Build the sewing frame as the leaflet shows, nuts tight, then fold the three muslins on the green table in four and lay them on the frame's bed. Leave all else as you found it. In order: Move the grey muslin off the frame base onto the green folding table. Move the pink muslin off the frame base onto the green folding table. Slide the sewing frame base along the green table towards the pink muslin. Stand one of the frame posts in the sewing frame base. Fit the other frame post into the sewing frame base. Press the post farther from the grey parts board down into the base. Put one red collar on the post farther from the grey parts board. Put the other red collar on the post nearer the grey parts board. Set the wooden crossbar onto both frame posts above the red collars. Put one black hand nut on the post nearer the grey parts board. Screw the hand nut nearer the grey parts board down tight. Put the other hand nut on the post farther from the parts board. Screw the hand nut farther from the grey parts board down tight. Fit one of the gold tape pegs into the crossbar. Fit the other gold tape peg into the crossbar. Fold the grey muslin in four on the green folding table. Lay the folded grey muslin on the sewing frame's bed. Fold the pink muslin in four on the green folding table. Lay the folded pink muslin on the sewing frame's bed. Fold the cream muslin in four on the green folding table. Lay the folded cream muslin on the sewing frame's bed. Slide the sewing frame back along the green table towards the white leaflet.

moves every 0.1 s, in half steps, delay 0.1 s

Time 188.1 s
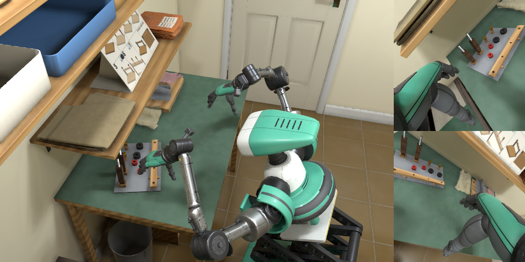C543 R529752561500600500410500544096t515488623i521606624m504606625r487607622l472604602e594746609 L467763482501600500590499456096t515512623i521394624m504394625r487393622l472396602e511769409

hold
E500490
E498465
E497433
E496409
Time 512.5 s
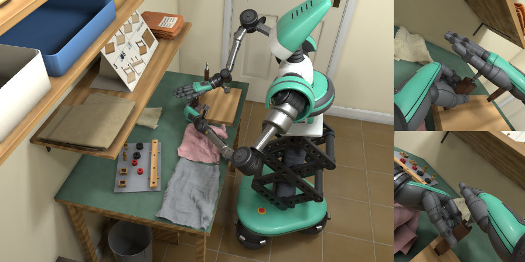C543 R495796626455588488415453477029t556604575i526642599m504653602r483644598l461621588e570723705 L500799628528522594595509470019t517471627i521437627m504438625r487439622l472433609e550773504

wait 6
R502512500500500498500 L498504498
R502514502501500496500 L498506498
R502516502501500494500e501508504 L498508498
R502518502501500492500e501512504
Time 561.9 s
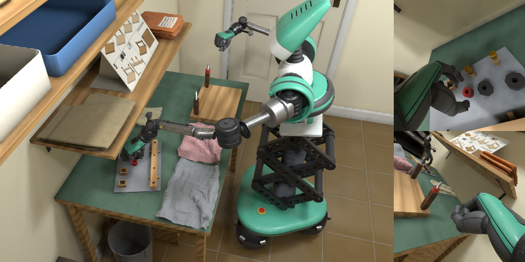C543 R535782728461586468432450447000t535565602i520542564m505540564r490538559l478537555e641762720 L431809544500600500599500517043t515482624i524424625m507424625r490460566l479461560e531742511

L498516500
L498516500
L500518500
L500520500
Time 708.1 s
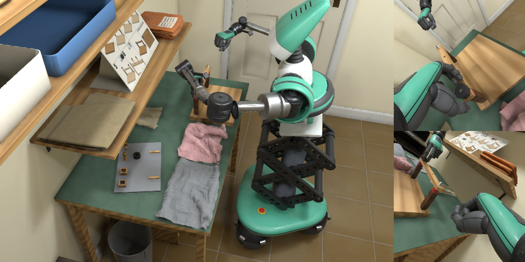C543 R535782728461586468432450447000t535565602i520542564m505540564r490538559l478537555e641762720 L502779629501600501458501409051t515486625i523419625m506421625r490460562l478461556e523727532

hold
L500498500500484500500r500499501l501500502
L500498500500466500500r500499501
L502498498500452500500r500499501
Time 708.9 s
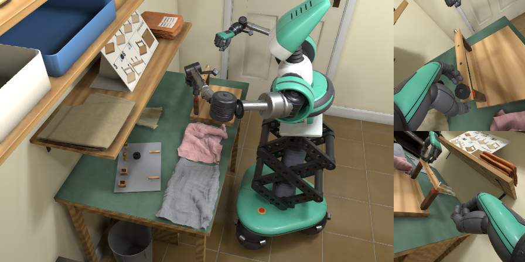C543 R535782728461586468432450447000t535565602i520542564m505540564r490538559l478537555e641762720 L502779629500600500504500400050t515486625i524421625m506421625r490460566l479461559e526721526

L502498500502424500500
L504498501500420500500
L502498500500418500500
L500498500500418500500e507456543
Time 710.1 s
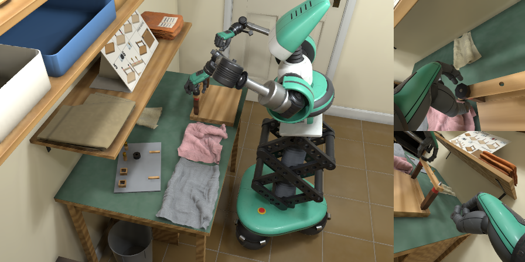C543 R535782728461586468432450447000t535565602i520542564m505540564r490538559l478537555e641762720 L502779629499600501600500509050t515486625i524421625m506421625r490460566l479461559e531698549

L500500500498456500500e493518535
L500500500500474500500
hold
hold
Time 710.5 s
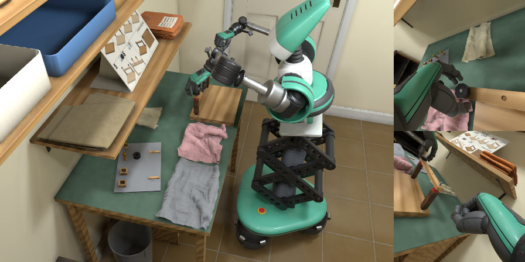C543 R535782728461586468432450447000t535565602i520542564m505540564r490538559l478537555e641762720 L502779629499600500594501534050t515486625i524421625m506421625r490460566l479461559e530701556

hold
Lt500497500i500503500m501503500
Lt500495500i500505500m501505500
Li500505500m500505500
Lt500495500i500505500m500505500
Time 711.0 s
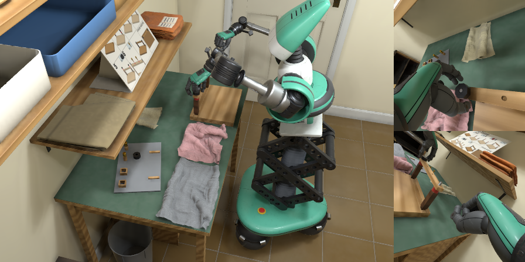C543 R535782728461586468432450447000t535565602i520542564m505540564r490538559l478537555e641762720 L502779629499600500594501534046t515484625i524423625m506423625r490460566l479461559e530701556

Lt500495500i500505500m500505500
Lt500495500i500505500m500505500
Lt500495500i500505500m500505500
Lt499495500i500505500m500505500
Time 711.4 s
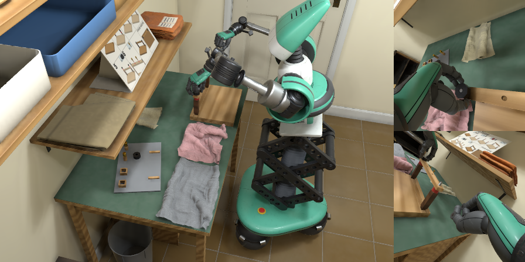C543 R535782728461586468432450447000t535565602i520542564m505540564r490538559l478537555e641762720 L502779629499600500594501534034t516478625i524429625m506429625r490460566l479461559e530701556

Lt499500500i500502500m500502500
Lt500492498i500503499m500503498r500500499
Lt501484496i499506498m500506497r500500497l500500498
Lt502477493i499509497m499509496l501500497
Lt502479494r500500497
Li499510498m500510497r500500497l501499497
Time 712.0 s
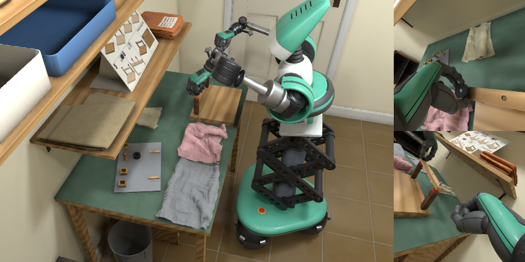C543 R535782728461586468432450447000t535565602i520542564m505540564r490538559l478537555e641762720 L502779629499600500594501534029t515476624i524432625m506432625r490460564l479461558e530701556

Lm500510497r500500497
Lr500500497l500500498
Lr500500497l500500498
L500498500500502500500
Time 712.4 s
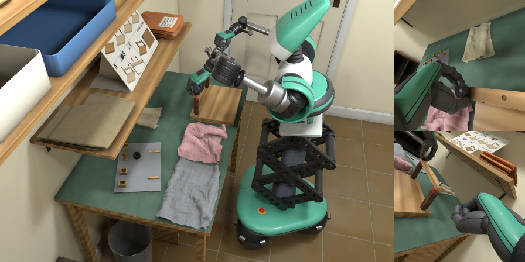C543 R535782728461586468432450447000t535565602i520542564m505540564r490538559l478537555e641762720 L502779629499600500594501534028t516476624i524432625m506432625r490460561l479460555e530701556

L500498500500514500500r500499497l500499498
L500500500500528500500
L500500500500536498500
L502500500500536498500t501480494i498510497r499499499l500499499
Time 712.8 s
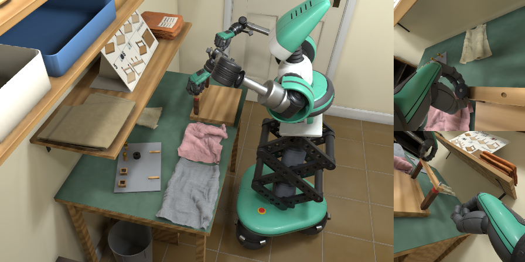C543 R535782728461586468432450447000t535565602i520542564m505540564r490538559l478537555e641762720 L502779629499600500597501525028t516476624i524432625m506432625r490459557l479460552e529701554

L502500500500536500500
L502498500500536500500
L500498500500538500500r500498499
L500500500500538500500
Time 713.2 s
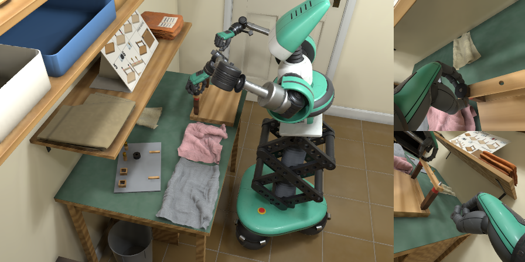C543 R535782728461586468432450447000t535565602i520542564m505540564r490538559l478537555e641762720 L502779629500600500600500499028t516475624i523432625m506432625r490459557l478459551e529702547

L502498500500536500500e501502467
L502498500500536500500
L500498502502536500500
L500498500502534500500
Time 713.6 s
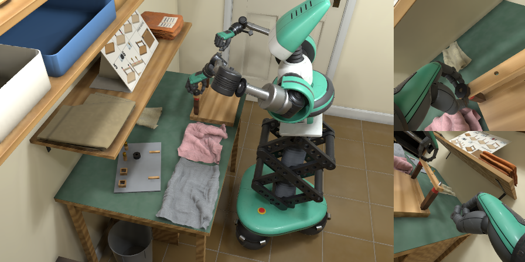C543 R535782728461586468432450447000t535565602i520542564m505540564r490538559l478537555e641762720 L502779629499600500596500473028t516476624i523432625m506432625r490457556l478459551e529703540

L500498500500522500500
hold
Lt499480495
hold
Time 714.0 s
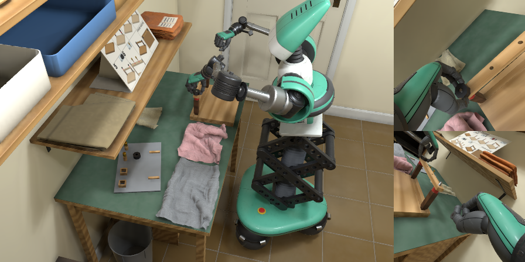C543 R535782728461586469432450447000t535565602i520542564m505540564r490538559l478537555e641762720 L502779629499600500591501458028t516476624i523432625m506432625r490457556l478459551e529704536

hold
hold
L502498500
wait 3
L500498500500516500500
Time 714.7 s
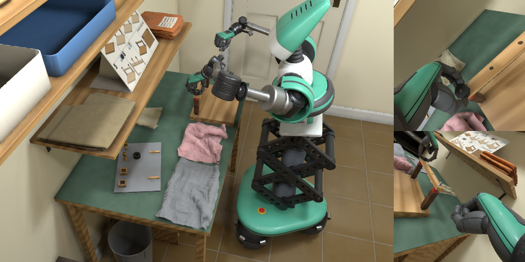C543 R535782728461586468432450447000t535565602i520542564m505540564r490538559l478537555e641762720 L502779629500600500591500458028t515476624i523432625m506432625r490457556l478459551e529704536

L500498500500530500500e503504479
L500498500502536500500
L502498500500536500500
L502498502500536500500
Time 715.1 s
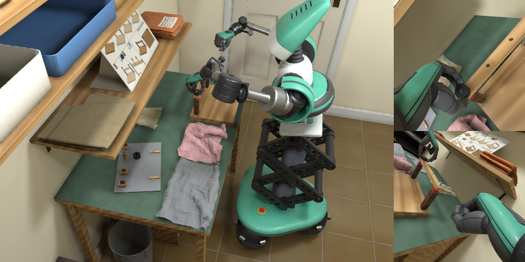C543 R535782728461586468432450447000t535565602i520542564m505540564r490538559l478537555e641762720 L502779629500600500583501444028t515476624i523432625m506432625r490457556l478459551e529705532

L500498502500538500500
L500498500502538500500
L500498500502536500500e501510484
L500498502500536500500
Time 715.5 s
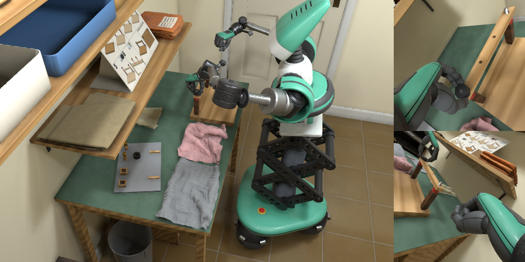C543 R535782728461586468432450447000t535565602i520542564m505540564r490538559l478537555e641762720 L502779629500600500565501424028t515476624i523432625m506433625r490457556l478459551e529708527

L500498502500536500500
L500498502500538500500
L500498500500536500500
L500496500500522500500
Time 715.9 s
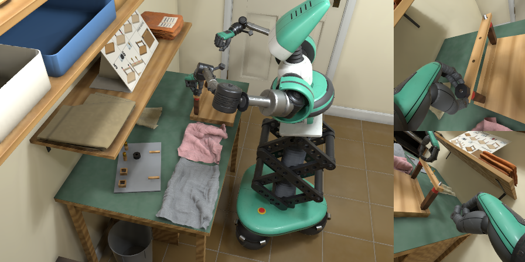C543 R535782728461586469432450447000t535565602i520542564m505540564r490538559l478537555e641762720 L502779629500600501543500410028t515476625i523432625m506433625r490457556l478459551e529711525

hold
L502498502
hold
L502498502500504500500
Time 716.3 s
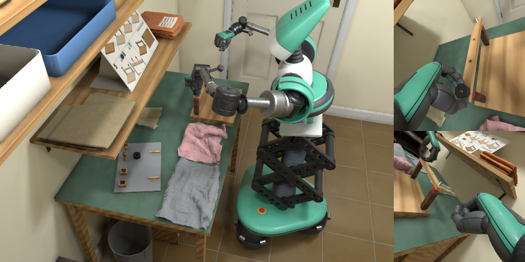C543 R535782728461586469432450447000t535565602i520542564m505540564r490538559l478537555e641762720 L502779629500600501535500406028t515476625i523432625m506433625r490457556l478459551e528713524

L502498502500516500500
L500498500500528500500
L500498500500536500500
L500498502500538500500e493522505
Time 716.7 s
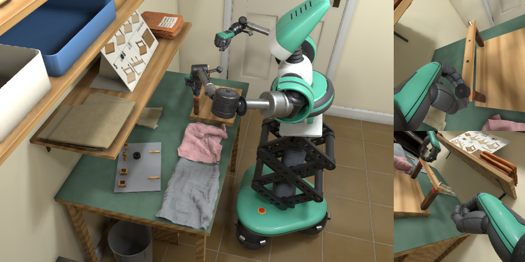C543 R535782728461586469432450447000t535565602i520542564m505540564r490538559l478537555e641762720 L502779629500600500522500402028t515476625i523432625m506433625r490457556l478459551e528716524

L500498502500538500500
L502498502500536500500
L502498500500536500500
L500498500500538500500
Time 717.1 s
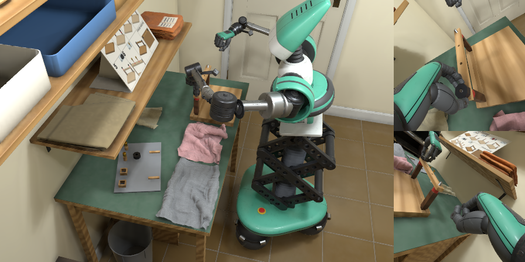C543 R535782728461586469432450447000t535565602i520542564m505540564r490538559l478537555e641762720 L502779629500600500496500400028t515476625i523432625m506433625r490457556l478459551e526721525

L500498500500538500500
L500498502500536500500t499482495i499508498m500506498
L500498502500536500500t500480495i499509498m500507498
L500498500500534500500t500478494i499510498m500508497
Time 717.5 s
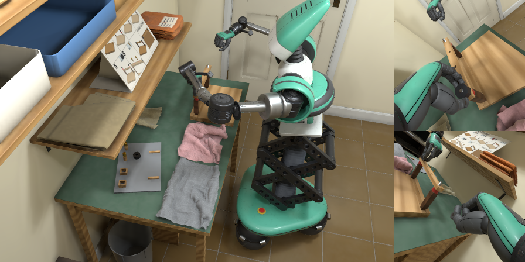C543 R535782728461586469432450447000t535565602i520542564m505540564r490538559l478537555e641762720 L502778629501600500470501405028t516476625i523432625m506433625r490457556l478459551e524726529

L500498500500524500500t499479494
Le499496506
hold
L502498502
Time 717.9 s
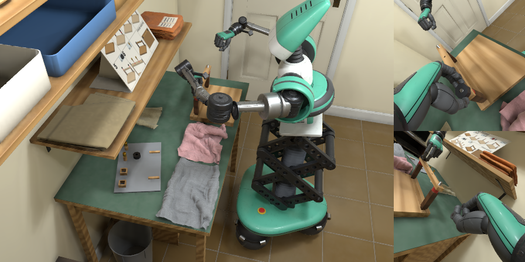C543 R535782728461586469432450447000t535565602i520542564m505540564r490538559l478537555e641762720 L502778629501600501458501409028t516476625i523432626m506433625r490457556l478459551e523728532

Lt498484496i500508498m500506498
Lt499495499i500503499m500502499
Lt500501500i500499500m500499500
Lt500501500i499498500m500498500
Lt500501500i500497500m500498500
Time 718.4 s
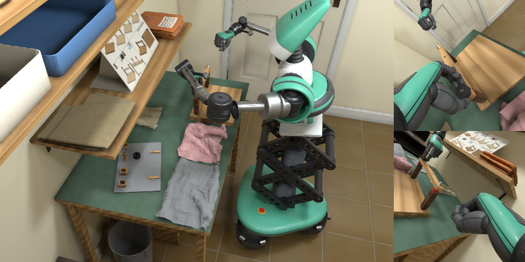C543 R535782728461586468432450447000t535565602i520542564m505540564r490538559l478537555e641762720 L502778630501600501458501409031t516478625i523431625m506433625r490457556l478459551e523727532

Lt500501500i500497500m500497500
Lt500504499i500495500m500494500r500501501l500501501
Lt499509499i500491500m500490500r500501502l500501504
Lt499507500i500493500r500502506l500501503
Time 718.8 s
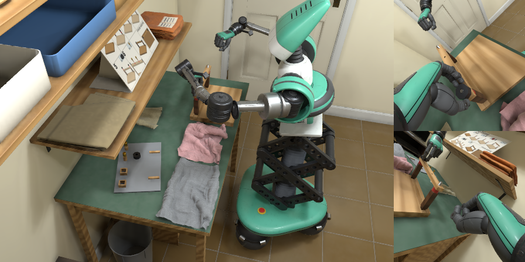C543 R535782728461586468432450447000t535565602i520542564m505540564r490538559l478537555e641762720 L502778630501600501457501410039t516481624i523427625m506428625r490458557l478459552e523727532

Lt499503500r500501504l501501506
Lr500503504
Lr500502503l501501504
Lr500501503
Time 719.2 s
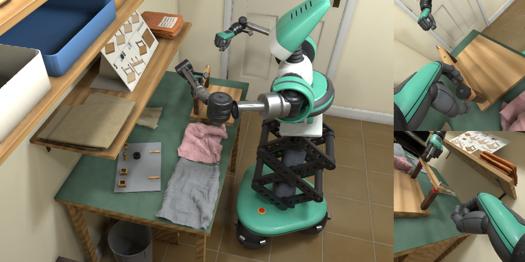C543 R535782728461586468432450447000t535565602i520542564m505540564r490538559l478537555e641762720 L502778630501600501457501410050t515486624i523421625m506421625r490460562l479461558e523727532

hold
hold
L500500498500484502500r500499501
L500500498500466502500r500499501
L502498498500454500500r500499501
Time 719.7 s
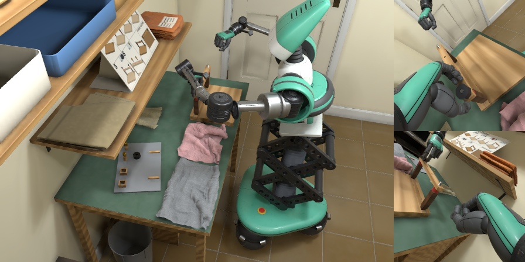C543 R535782728461586468432450447000t535565602i520542564m505540564r490538559l478537555e641762720 L502778630500600500461501408050t515486624i523421625m506421625r490461564l479461559e523727531

L502498500500448498500r500500501e512468474
L502498500500440500500
L502498500500434500500
L502498500502430500500
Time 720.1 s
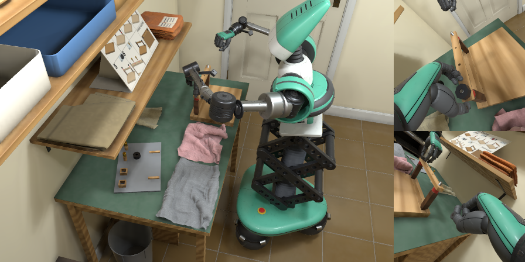C543 R535782728461586468432450447000t535565602i520542564m505540564r490538559l478537555e641762720 L502778629500600500497500400050t515486624i523421625m506421625r490460566l479461559e526721526

L502498500502428500500e518436501
L502500500500426500500
L502498502500424500500
L502500502500424500500e508456537
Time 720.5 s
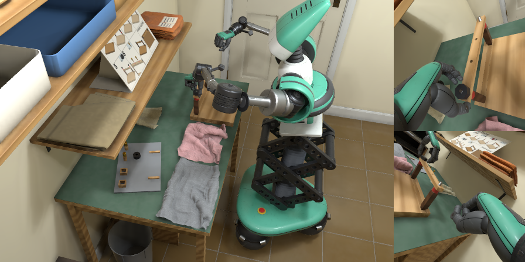C543 R535782728461586468432450447000t535565602i520542564m505540564r490538559l478537555e641762720 L502778629500600500546500411050t515486624i523421625m506421625r490460566l479461559e529709526

L500498500500424500500
L500500498500426500500
L500498500502430500500e500480553
L500498500500436500500
